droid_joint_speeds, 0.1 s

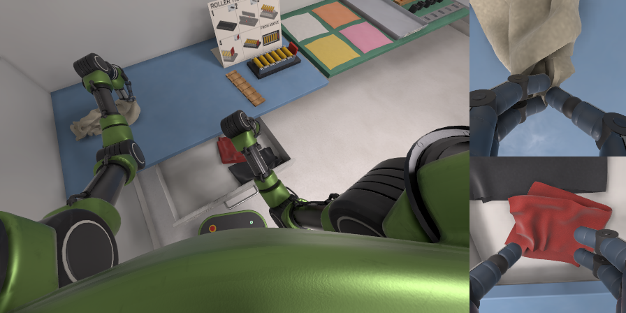R joints -26 2 119 -44 -111 -104, 459 -116 852, 10 4 -99, -37 93 0, 49, tips 0 -34 146, 12 33 147, -12 32 147. L joints 16 42 66 15 -69 157, 756 389 902, 5 2 -100, 99 -11 4, 0, tips 0 6 141, 12 -6 144, -12 -7 144. Torso joints 561. Base. Head -9 66. Camera 93 -8 1544, 40 -6 -91, -15 -99 0

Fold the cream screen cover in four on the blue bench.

[0.00, 0.00, 0.01, 0.00, 0.00, 0.00, 0.61, 0.000, 0.000, 0.000, 0.000, 0.000, 0.000, 0.000, 0.000, 0.000, -0.05, -0.19, 0.69, -0.02, -0.26, 0.02, 1.00, 0.000, 0.000, 0.000, 0.000, 0.000, 0.000, 0.000, 0.000, 0.000, 0.000, 0.000, 0.000, 0.00, 0.00, 0.00]
